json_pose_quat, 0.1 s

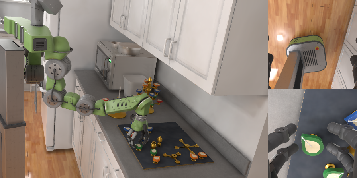R 440 -489 42, 0 0 -100, 100 3 0, 46, tips 18 -31 147, 18 31 147, -18 31 146, -18 -31 147. L 164 532 35, 0 0 -100, 98 -21 0, 126, tips 18 74 147, 18 -74 147, -18 -74 147, -18 74 147. Base. Camera -496 -1610 893, 57 74 -35, 81 -57 13
{"right": {"position": [0.440, -0.489, 0.042], "rotation": [0.000, 0.697, 0.717, 0.002], "gripper": 0.046, "thumb": [0.018, -0.031, 0.147], "index": [0.018, 0.031, 0.147], "middle": [-0.018, 0.031, 0.146], "ring": [-0.018, -0.031, 0.147]}, "left": {"position": [0.164, 0.532, 0.035], "rotation": [0.000, -0.777, -0.630, 0.000], "gripper": 0.126, "thumb": [0.018, 0.074, 0.147], "index": [0.018, -0.074, 0.147], "middle": [-0.018, -0.074, 0.147], "ring": [-0.018, 0.074, 0.147]}, "base": [0.000, 0.000, 0.000]}

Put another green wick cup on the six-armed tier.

{"right": {"position": [0.440, -0.490, 0.036], "rotation": [0.001, 0.697, 0.717, 0.002], "thumb": [0.018, -0.030, 0.147]}}
